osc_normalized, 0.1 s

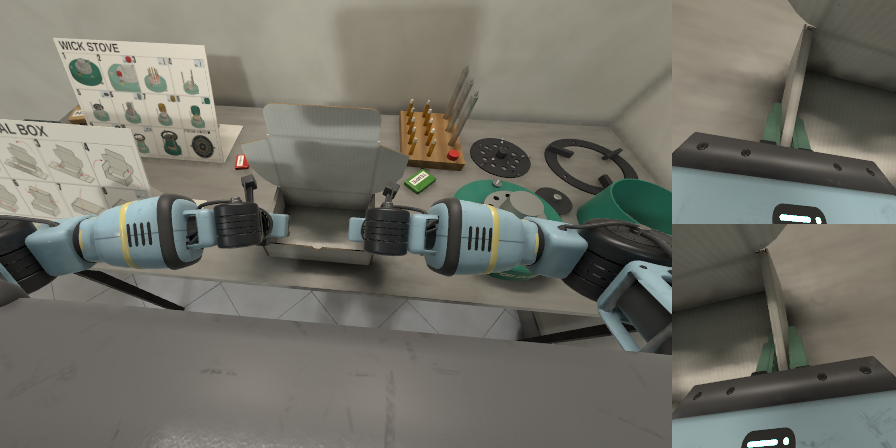R 486 -53 30, 51 2 -86, 1 -100 -2, 13. L 491 185 26, 55 0 -84, 0 -100 0, 9. Base. Head 5 58. Camera 182 5 534, 53 5 -85, 8 -100 0

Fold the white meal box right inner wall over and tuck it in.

[0.000, -0.002, -0.005, -0.029, -0.005, -0.020, 0.88, 0.000, 0.000, 0.000, 0.000, 0.000, 0.000, 1.00, 0.000, 0.000, 0.000, 0.000, 0.000]
